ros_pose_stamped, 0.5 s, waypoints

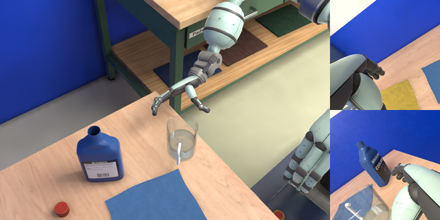R 508 -432 103, 58 72 -39, 78 -63 0, 96, tips 16 -36 107, 21 129 108, 4 129 109, -13 130 105. L 592 -18 437, 0 0 -100, -100 0 0, 96, tips 15 12 123, 21 -106 124, 4 -106 125, -13 -107 122. Camera 998 69 953, -42 -49 -76, -76 65 0
right_pose: {position: {x: 0.5078, y: -0.4324, z: 0.1033}, orientation: {x: -0.753, y: -0.360, z: -0.496, w: 0.239}}
right_gripper: {position: 0.0960}
right_thumb: {thumb_x: 0.0156, thumb_y: -0.0357, thumb_z: 0.1072}
right_index: {index_x: 0.0211, index_y: 0.1288, index_z: 0.1081}
right_middle: {middle_x: 0.0038, middle_y: 0.1293, middle_z: 0.1091}
right_ring: {ring_x: -0.0127, ring_y: 0.1299, ring_z: 0.1053}
left_pose: {position: {x: 0.5920, y: -0.0185, z: 0.4373}, orientation: {x: -0.707, y: 0.707, z: 0.001, w: 0.000}}
left_gripper: {position: 0.0960}
left_thumb: {thumb_x: 0.0150, thumb_y: 0.0120, thumb_z: 0.1231}
left_index: {index_x: 0.0211, index_y: -0.1056, index_z: 0.1242}
left_middle: {middle_x: 0.0040, middle_y: -0.1062, middle_z: 0.1253}
left_ring: {ring_x: -0.0126, ring_y: -0.1069, ring_z: 0.1215}

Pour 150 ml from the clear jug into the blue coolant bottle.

right_pose: {position: {x: 0.5378, y: -0.3989, z: 0.0671}, orientation: {x: -0.753, y: -0.361, z: -0.496, w: 0.238}}
right_thumb: {thumb_x: 0.0154, thumb_y: -0.0211, thumb_z: 0.1181}
right_index: {index_x: 0.0211, index_y: 0.1150, index_z: 0.1184}
right_middle: {middle_x: 0.0038, middle_y: 0.1159, middle_z: 0.1193}
right_ring: {ring_x: -0.0127, ring_y: 0.1166, ring_z: 0.1156}
left_pose: {position: {x: 0.5922, y: -0.0188, z: 0.4371}, orientation: {x: -0.707, y: 0.707, z: 0.000, w: 0.001}}
